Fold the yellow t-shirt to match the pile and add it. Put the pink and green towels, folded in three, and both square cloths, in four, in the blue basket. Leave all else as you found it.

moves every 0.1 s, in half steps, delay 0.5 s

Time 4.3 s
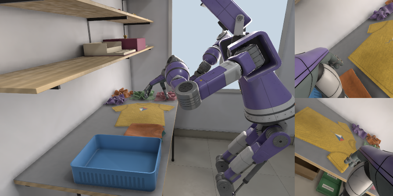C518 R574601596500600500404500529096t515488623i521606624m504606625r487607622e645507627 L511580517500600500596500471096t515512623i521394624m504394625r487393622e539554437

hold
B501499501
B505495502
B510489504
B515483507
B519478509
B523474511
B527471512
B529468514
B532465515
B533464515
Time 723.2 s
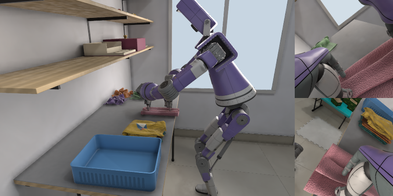C518 R539628589504599513472514405017t515524624i515569626m506543574r490540566e584571666 L498629596503599514477514404017t515476624i515431625m507457574r490460566e527569506

R504502518 L503500520
R505502521 L503502520
R505500521 L505500521t500498500
R503500520 L504500518
R504500518 L503500520
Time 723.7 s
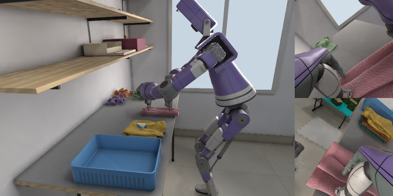C518 R539628593504599513472514405018t515524624i515570625m506543574r490540566e586569669 L499628600503599514477514404018t515477624i515431625m507457574r490460566e526569510

R503502520 L503502520t500498500
R503502520i501498500 L504502518
R503500520 L505500521
R503500520i500498501 L503500520
R503500520 L503502520e496494518
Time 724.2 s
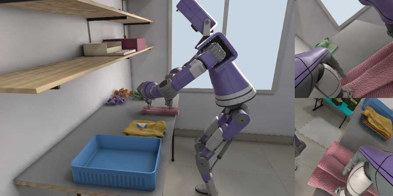C518 R541628598504599513472514405018t515524624i515570625m506543574r490540566e589567672 L500628605503599514477514404018t515476625i515431625m507457574r490460566e526569514

R503502520 L504502518
R503502520i500497500 L504500518t499498499
R503500520i500497499 L503500520
R503500520 L503500520
R504502518i500497499 L503500520
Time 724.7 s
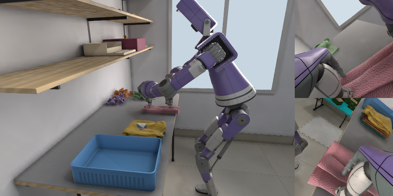C518 R541629603504599513472514405018t515524624i515570626m506543574r490540566e592564675 L501629611503599514477514404017t516476625i515431625m507457574r490460566e526569519

R504500518 L504498518
R503488516 L503488516t500499500
R502476511 L500476511
R501470509i500499499 L501468509t500500501
R502468507i500501500 L502468507t500501500
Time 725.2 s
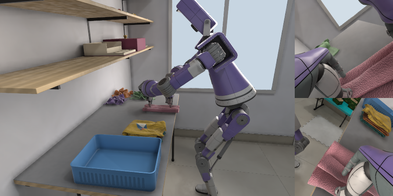C518 R542629608504599513472514405017t515524624i515569625m506543574r490540566e595561677 L502629616503599514477514404016t515475624i515431625m507457574r490460566e526568523

R500468506i500502500 L502470507
R502470507 L502472507t500501500
R501482504 L501482504
hold
hold
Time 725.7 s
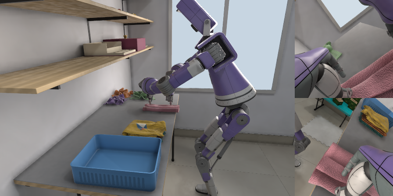C518 R543623612504599514472514405016t515524624i515567625m506543574r490540566e596557680 L502623619503599514477514404016t515475624i515431625m507457574r490460566e524566524

hold
hold
R496496505497512501500t500497500i500504500 L499496478505498498500t500498500i500502500
R492494510493524502500 L497492454512498496500t501496499i501503499r500500499
R491492514490530503500t500494500i500506500 L497490437517496495500t500498500i500501500
R488490515490530503500t500497500i500502500 L497490431516496497500t500496500i500503500e512510419
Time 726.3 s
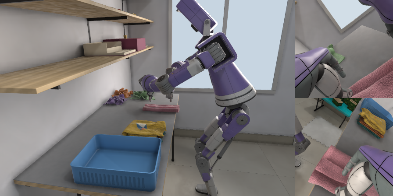C518 R543619613504599514472514405017t515524624i515569625m506543574r490540566e597555681 L502619620503599514477514404017t515476624i515431625m507457574r490460566e523565524

R487488519490530503500t500494500i500506500 L496488428516498497500
R487488519490530503500t500498500i500502500 L497488427517498495500t500496500i500503500r500500501
R487490519492530506500t500493500i499507500 L500490430515498495500t500497500i500503500
R485490518492530506500t500498500i499502500 L501490437514498497500t500496500i500503500
R486490516490530503500t500493500i500507500 L507492451516496497500i500503500
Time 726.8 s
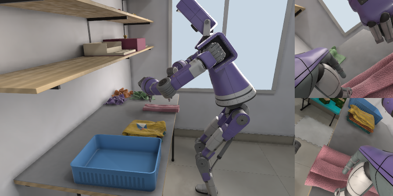C518 R541617615504600507453508412025t515519624i515574625m506543574r490540566e601552683 L502617608505597524480524405013t515473624i515433625m507457574r490460566e525568509

R486492514490530503500t500498500i500501500 L512498466517496495500t500497500i500504500
R487494512490530503500t500493500i500506500 L519504481512498496500
R488496510492530504500t500498500i500502500 L525508496510500497500t500498499r500500499
R485500505493530502500t500493500i500507500 L534512506510500497500t500491498i501508498m500500498r500499498
R485504499496528499500t500498500i500502500 L538518512509500499500t499500500i500501500m500500501r500499500
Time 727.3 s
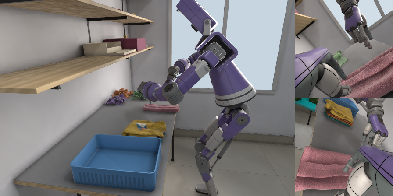C518 R537614619502600497431499428034t515513624i515581625m506543574r490540566e607548685 L502613592506592538484538409005t515467624i515437625m507457574r490460566e533570491

R484508492497528497500t500493500i500507500 L540522514509500499500t500497499i500503499m499500500r500500499e520518497
R481508487497530497500t500497500i500502500 L539524516509500499500t500503501i500498501m500500501r500500501
R479510482497530497500t500493500i500507500 L537528515510500497500t501500500i500501500
R480512478497530497500t500497500i500503500e483542481 L533526516510500497500t501495499i501505499m500500498r500500498
R479514476496530499500t500494500i500506500e483546477 L523524513509500499500t500501501i500500501m500500501r500500501
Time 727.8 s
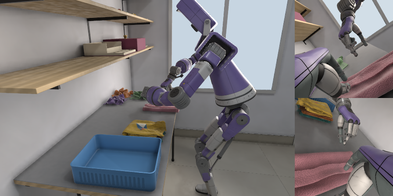C518 R534613621499600491415494448044t515507625i515587625m506543574r490540566e610547685 L509615591508588546486547413000t515461623i516444624m507457573r490460565e538574488

R479514476496530499500t500497500i500503500 L514522507509500499500t500496499i500504499m499500500r500500499
R482516474497528497500t500495500i500505500 L508518503t499502501i499498501m500500501r500500501
R483516475497528497500 L504518501t500496499i501505499
R483516477497530497500t500496500i500504500 L500516500t500502501i500498501
R486516480497530497500t500497500 L500514500t500502501
